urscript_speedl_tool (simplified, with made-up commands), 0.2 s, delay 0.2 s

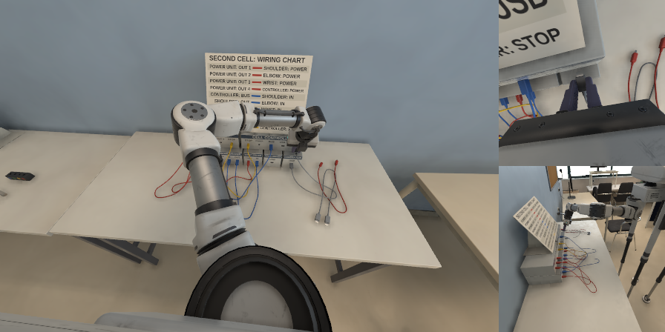R 208 505 540, 3 93 37, 100 0 -9, 16. Base. Head 5 49. Camera 633, 0 75 66, 100 0 0

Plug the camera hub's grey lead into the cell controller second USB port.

speedl(in_tool([0.024, 0.000, 0.009, 0.00, 0.00, 0.00]), a=5)
rq_move(255)
set_base([0.000, 0.000, 0.00])
set_head([0.00, 0.00])
